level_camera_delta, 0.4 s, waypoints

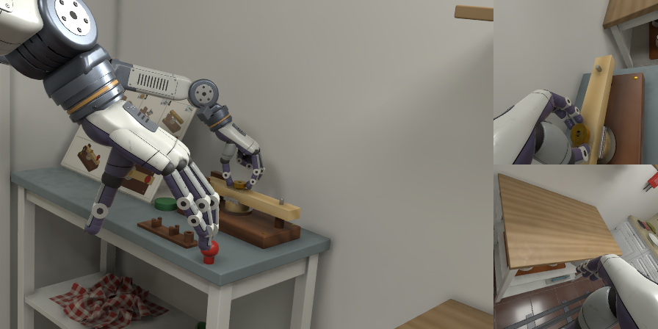R -82 247 680, 0 100 0, 100 0 1, 96, tips 15 -12 123, 21 106 124, 4 106 125, -13 107 122, -28 104 102. L 20 427 1538, 0 100 0, -100 0 6, 30, tips 16 -24 124, 24 -70 125, 5 -69 125, -10 -42 56, -22 -42 51. Base. Camera 1409, 2 24 97, 100 -8 0

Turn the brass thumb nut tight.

R501500500 L502500500500430500503t500502500i500499500m501498500r500500503l500501503 B500500500
